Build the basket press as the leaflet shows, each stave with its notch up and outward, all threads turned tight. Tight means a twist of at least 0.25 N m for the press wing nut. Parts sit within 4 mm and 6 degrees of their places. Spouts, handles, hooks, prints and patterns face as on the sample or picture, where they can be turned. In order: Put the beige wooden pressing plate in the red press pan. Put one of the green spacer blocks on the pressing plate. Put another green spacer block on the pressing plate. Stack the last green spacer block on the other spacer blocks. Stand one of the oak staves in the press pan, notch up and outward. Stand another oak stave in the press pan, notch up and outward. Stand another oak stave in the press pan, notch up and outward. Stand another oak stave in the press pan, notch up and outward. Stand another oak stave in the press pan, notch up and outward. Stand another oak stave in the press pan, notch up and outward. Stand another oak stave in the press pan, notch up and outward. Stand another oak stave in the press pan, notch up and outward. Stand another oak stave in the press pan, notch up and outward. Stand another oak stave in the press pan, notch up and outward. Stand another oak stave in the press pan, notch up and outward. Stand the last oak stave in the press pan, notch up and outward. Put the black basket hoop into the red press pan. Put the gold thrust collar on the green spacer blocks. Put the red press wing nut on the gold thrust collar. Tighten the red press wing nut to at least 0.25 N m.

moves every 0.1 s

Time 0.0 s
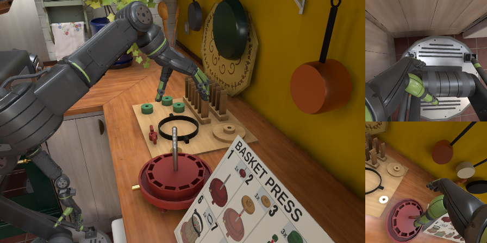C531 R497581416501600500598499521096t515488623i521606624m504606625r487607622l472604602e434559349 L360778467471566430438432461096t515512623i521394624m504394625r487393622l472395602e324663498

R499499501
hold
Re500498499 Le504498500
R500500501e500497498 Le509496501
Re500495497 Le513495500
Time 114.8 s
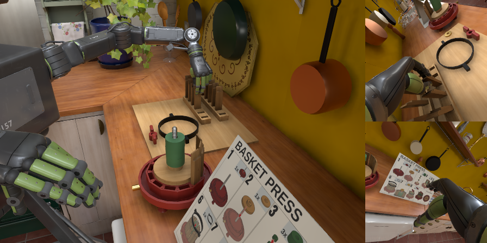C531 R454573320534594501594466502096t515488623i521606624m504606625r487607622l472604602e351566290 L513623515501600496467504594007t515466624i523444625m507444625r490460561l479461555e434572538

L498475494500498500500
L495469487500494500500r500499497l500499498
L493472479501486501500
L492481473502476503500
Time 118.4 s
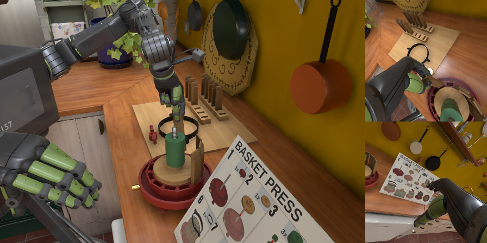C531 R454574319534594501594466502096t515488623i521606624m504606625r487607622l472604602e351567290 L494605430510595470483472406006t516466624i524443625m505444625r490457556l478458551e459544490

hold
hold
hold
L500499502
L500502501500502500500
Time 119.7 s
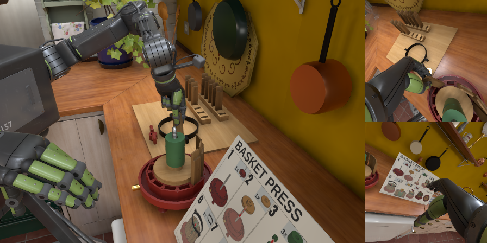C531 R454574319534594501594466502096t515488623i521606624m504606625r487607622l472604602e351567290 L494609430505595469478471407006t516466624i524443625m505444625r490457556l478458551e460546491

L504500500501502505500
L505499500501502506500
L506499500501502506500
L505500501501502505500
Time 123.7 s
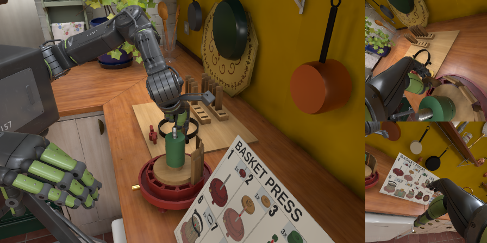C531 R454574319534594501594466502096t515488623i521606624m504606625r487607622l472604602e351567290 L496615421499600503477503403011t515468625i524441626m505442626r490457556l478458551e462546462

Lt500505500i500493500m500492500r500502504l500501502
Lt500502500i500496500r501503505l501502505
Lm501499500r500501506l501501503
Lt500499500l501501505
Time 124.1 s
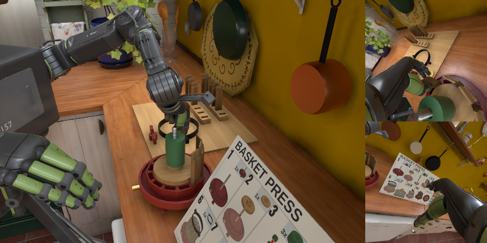C531 R454574319534594501594466502096t515488623i521606624m504606625r487607622l472604602e351567290 L496615421499600503477503403022t515472625i524435626m506435626r490460561l478460555e462546462

Lr500500504l501501504
L499495502r500500502
L499486502r500500502
L500476507500502500500r500500501l500500501
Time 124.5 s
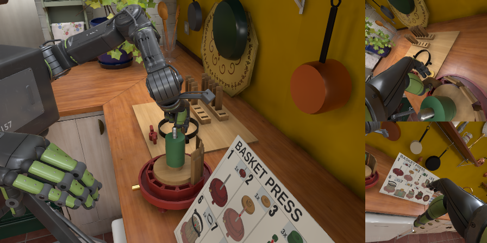C531 R454574319534594501594466502096t515488623i521606624m504606625r487607622l472604602e351567290 L496612421499600503477503403022t515472625i524435626m506435626r490460565l479461559e462545462

L503468517500504500500
L505469530501511501500
L507480541501521501500t500496499e494484545
L507492545501528502500e493489553
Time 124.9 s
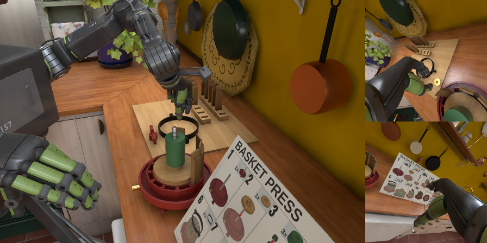C531 R454574319534594501594466502096t515488623i521606624m504606625r487607622l472604602e351567290 L498601432499600504460503408022t515472625i524435626m506435626r490460566l479461559e459538476

L507497543502531502500e491496555
L506499540502532502500e489502555
L506499539502531502500
L506499539503531501500
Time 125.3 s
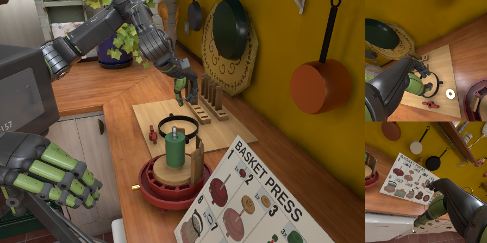C531 R454574319534594501594466502096t515488623i521606624m504606625r487607622l472604602e351567290 L500601450498600507423503436021t515471624i524435626m506435626r490460566l479461559e453539500

L506500540503531501500
L506500541503531501500e479530559
L506500541503531500500
L505500541503532500500
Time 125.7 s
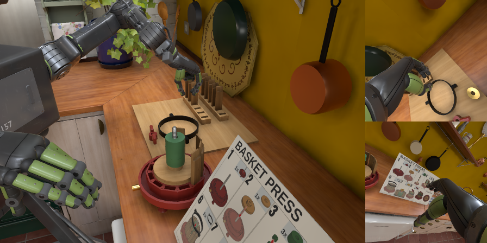C531 R454573319534594501594466502096t515488623i521606624m504606625r487607622l472604602e351567290 L502601465500599512404503472021t515471624i524435626m506435626r490460566l479461559e442550525

L505499540503532499500
L505499540503531499500
L505500540504531499500
L506500540504531498500
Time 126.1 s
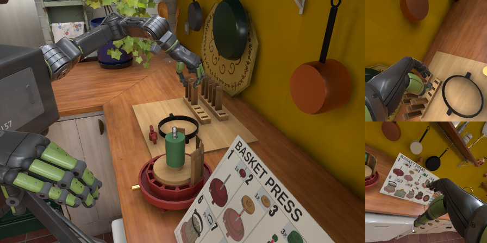C531 R454573320534594501594466502096t515488623i521606624m504606625r487607622l472604602e351567290 L504601482506599514402504518021t515471624i524435626m506435626r490460566l479461559e428566541

L506500541503531498500
L505500541503532498500
L505500540503532497500
L505502540503532497500
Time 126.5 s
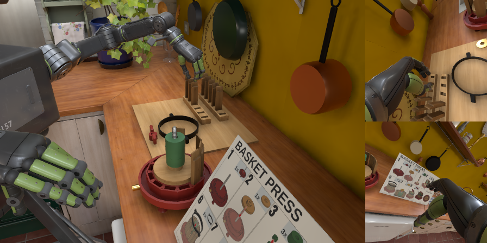C531 R454573320534594501594466502096t515488623i521606624m504606625r487607622l472604602e351567290 L507602501516598513424504565021t515471624i524435626m506435626r490460566l479461559e419577546

L505504540503532497500
L505507540502530497500
L505512540502527497500
L504517535502521498500
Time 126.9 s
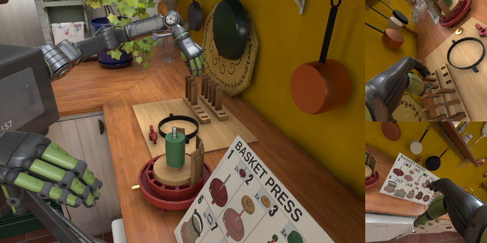C531 R454573320534594501594466502096t515488623i521606624m504606625r487607622l472604602e351567290 L509605517524597507455505589021t515471624i524435626m506435626r490460566l479461559e419577546

L502519522501512499500
L501516509
L499507503
hold
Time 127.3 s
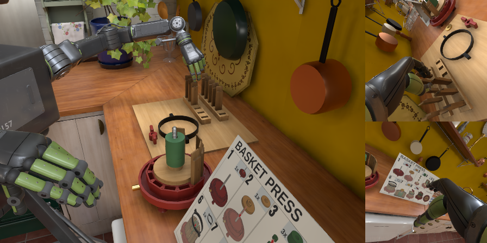C531 R455573320534594501594466502096t515488623i521606624m504606625r487607622l472604602e351567290 L510612525525597504469504595021t515471624i524435626m506435626r490460566l479461559e420576545

L498498499
hold
hold
hold
L498498498
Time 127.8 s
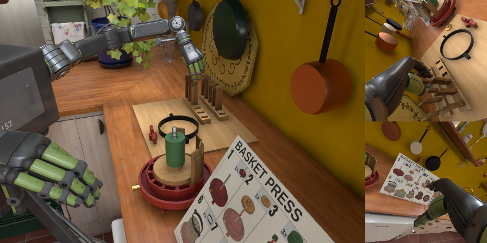C531 R454573320534594501594466502096t515488623i521606624m504606625r487607622l472604602e351567290 L510612525526597504469504595021t515471624i524435626m506435626r490460566l479461559e420576546

hold
hold
hold
L499506499500501499500
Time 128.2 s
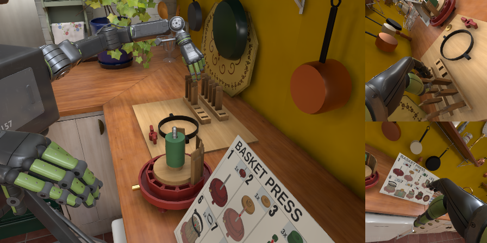C531 R454573320534594501594466502096t515488623i521606624m504606625r487607622l472604602e351567290 L510612524526597504469504595021t515471624i524435626m506435626r490460566l479461559e420577546

L499514499
L498520500
L498521500
L498518500
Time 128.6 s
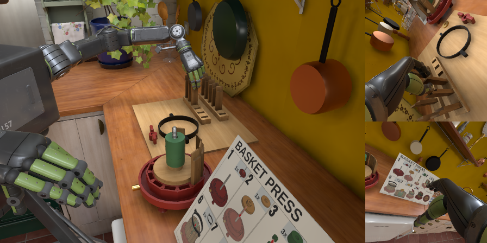C531 R454573320534594501594466502096t515488623i521606624m504606625r487607622l472604602e351567290 L510620524526596504470504595021t515471624i524435626m506435626r490460566l479461559e419578546

L499513500
L499506500
hold
L498498499
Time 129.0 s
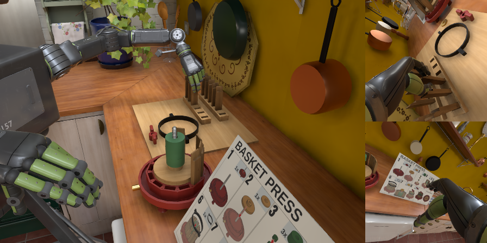C531 R454573320534594501594466502096t515488623i521606624m504606625r487607622l472604602e351567290 L510624524526596504470504595021t515471624i524435626m506435626r490460566l479461559e419578546

hold
Lt500495500i500506500m500506500
hold
Li500506500m500506500
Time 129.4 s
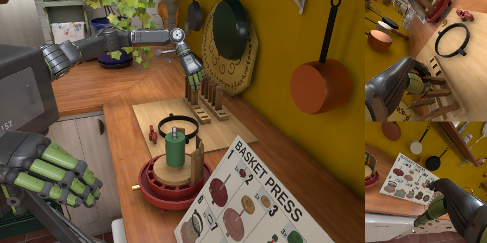C531 R454573320534594501594466502096t515488623i521606624m504606625r487607622l472604602e351567290 L510624524526596504470504595013t515467624i524439626m506439626r490460566l479461559e419578546

Lt500496500i500506500m500506500
Lt500498500i500506500m500506500
Li499502499m500502499
Lt501490497i499504498m499504497r500500499l500500499
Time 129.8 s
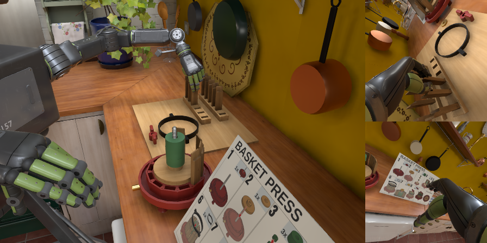C531 R454573320534594501594466502096t515488623i521606624m504606625r487607622l472604602e351567290 L510624524526596504470504595009t515468625i524443626m507443626r490460566l479461559e419578546

Lt502482494i498506497m499506496r500500497l501500497
L499499500t502478491i498509496m499509495
Lt502480492r500500497l501499497
L499497499t502480492i498511496m500510495r500500497
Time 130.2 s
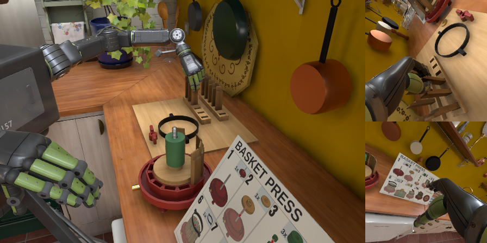C531 R454573320534594501594466502096t515488623i521606624m504606625r487607622l472604602e351567290 L510624524526596504470504595006t515465624i524443625m506443625r490460562l479460556e419578546

L499490499t502480493l500500498
L499482498r500500497l500500498
L498474492500498500500
L497470482501495501500r500499497l500499498
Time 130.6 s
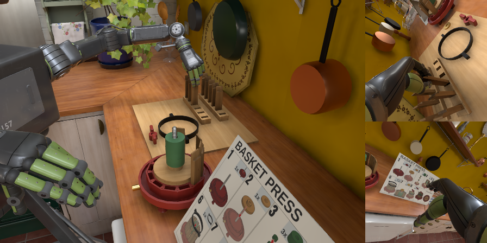C531 R455573320534594500594466502096t515488623i521606624m504606625r487607622l472604602e351567290 L510616522526596505468504595006t515465624i524443625m507443625r490460559l479460554e419578546

L497474469502485502500
L497482458503474503500
L497488455503469504500r500499498l500499498
L498491456502468504500
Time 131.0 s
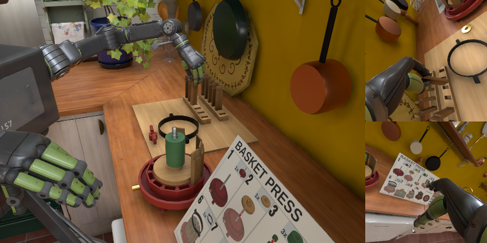C531 R454573320534594501594466502096t515488623i521606624m504606625r487607622l472604602e351567290 L509610506517597517436498577006t515465624i524443625m507443625r490458557l478459551e419577546

L498493457501468504500
L498494458500468505500r499498499
L498495459500468505500e529470479
L498495459500468505500e532466473
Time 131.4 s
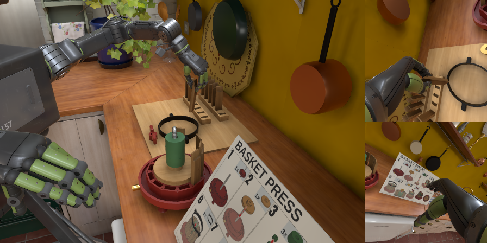C531 R454574320534594500594466502096t515488623i521606624m504606625r487607622l472604602e351567290 L509608490502597522411492545006t515465624i524443625m507443625r490457556l478458551e430568540

L498493460499468505500
L498495459498468505500
L499495459498468505500
L498495460498468505500
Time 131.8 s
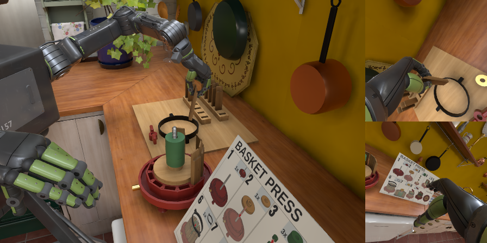C531 R454574320534594501594466502096t515488623i521606624m504606625r487607622l472604602e351567290 L509606470484597517401485494006t515465624i524443625m507443625r490457556l478458551e444555525

L497495461497468505500
L497495461497468505500e523482452
L497495461496468504500e519485452
L497495461496469503500e516490453
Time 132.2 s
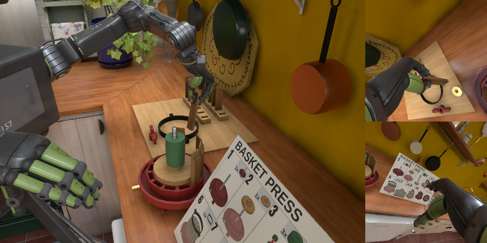C531 R454574319534594501594466502096t515488623i521606624m504606625r487607622l472604602e351567290 L509604452473596501416478450006t515465624i524443625m507444625r490457556l478458551e455548505

L497496457496470503500e515496452
L496496454496473502500e513497451
L496500455497482501500e510500455
L497504460e507503461
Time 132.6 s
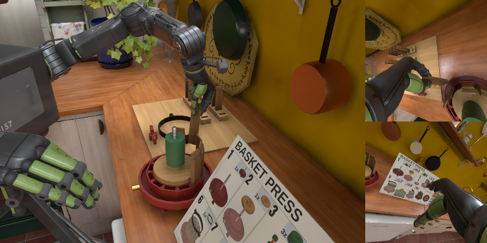C531 R454574319534594501594466502096t515488623i521606624m504606625r487607622l472604602e351566290 L508604432473596488437473427006t515465624i524443625m507444625r490457556l478458551e461546486

L498507471499499500500e504504472
L498507482499500500500
L499504493
hold
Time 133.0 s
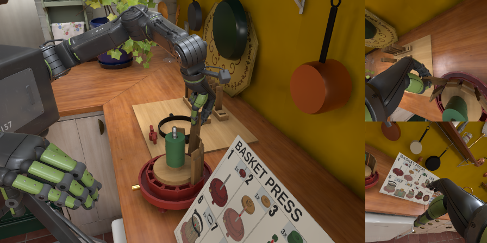C531 R454574319534594501594466502096t515488623i521606624m504606625r487607622l472604602e351567290 L508606425473595488437473427006t515465624i524443625m507443625r490457556l478458551e463548477

hold
hold
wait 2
L499499503
hold
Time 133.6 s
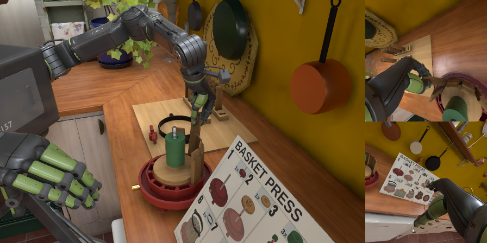C531 R454574319534594501594466502096t515488623i521606624m504606625r487607622l472604602e351567290 L508606425473595488437473427006t515465624i524443625m507444625r490457556l478458551e463548478

L500499503
hold
hold
hold
L499500501
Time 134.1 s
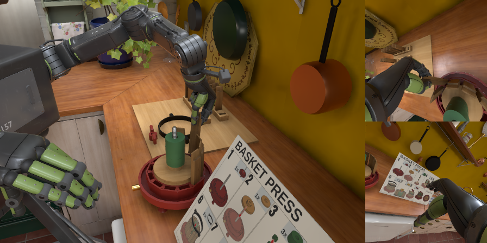C531 R454574319534594501594466502096t515488623i521606624m504606625r487607622l472604602e351567290 L508606425473595487437473427006t515465624i524443625m507444625r490457556l478458551e463548478

L498502500499499500500
L497503499498499500500i498509497m498509496
L497503499
L498503500499500499500
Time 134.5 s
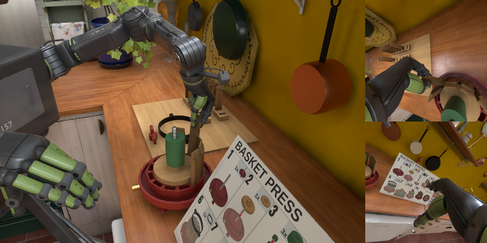C531 R454574319534594501594466502096t515488623i521606624m504606625r487607622l472604602e351567290 L508608424473595486438471427007t515465624i523443626m506443625r490457556l478458551e463548478

L498503501
L499501502501500501500t501480492i499511496
L499500502502501503500
L501500500503502504500
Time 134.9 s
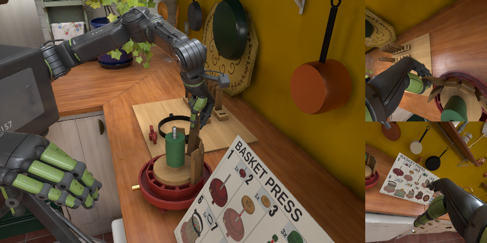C531 R454574319534594501594466502096t515488623i521606624m504606625r487607622l472604602e351567290 L508609425471595488438471427006t515465624i525443626m505443626r490457556l478458551e464549477

L503500498504502504500
L504500497504502504500
L503500497504502504500
L503500498504502504500
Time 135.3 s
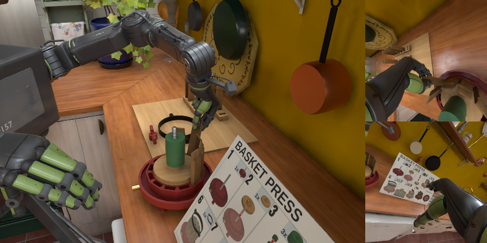C531 R454574319534594501594466502096t515488623i521606624m504606625r487607622l472604602e351567290 L509609423465593494437472427006t515465624i525443626m505443626r490457556l478458551e464551471

L503500500
L503500502502501499500
L499499501503500497500
L496498498504500496500
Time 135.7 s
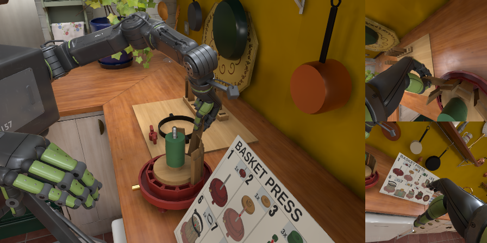C531 R454574319534594501594466502096t515488623i521606624m504606625r487607622l472604602e351567290 L510609423465594498437475427006t515465624i525443626m505443626r490457556l478458551e464551467

L495498496505500495500
L495499496505500495500
L494499496505500495500
L495499497505500496500
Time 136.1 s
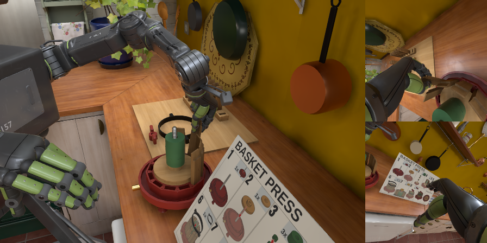C531 R454574319534594501594466502096t515488623i521606624m504606625r487607622l472604602e351567290 L508609421472596506435486425006t515465624i525443626m505443626r490457556l478458551e464550464

L495499496505500496500
L495500496504500496500
L495501497504500496500
L495501497504500496500
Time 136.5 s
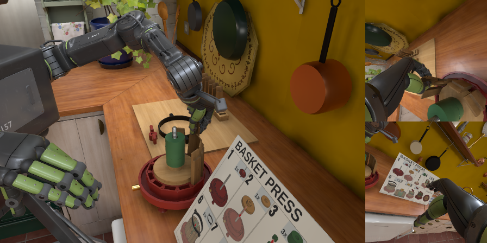C531 R454574319534594501594466502096t515488623i521606624m504606625r487607622l472604602e351567290 L507610419478597513435495424006t515465624i525443626m505443626r490457556l478458551e463550460

L495502497503500496500
L495502497503500497500
L495502497504500497500
L496503498503500497500e497499490
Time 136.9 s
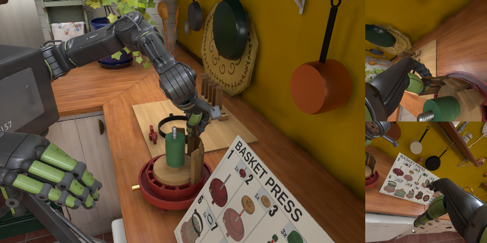C531 R454574319534594501594466502096t515488623i521606624m504606625r487607622l472604602e351567290 L506611417482597518435502424006t515465624i525443626m505443626r490457556l478458551e462550457

L496504498
L497504499501500499500
L498505501
L499505502
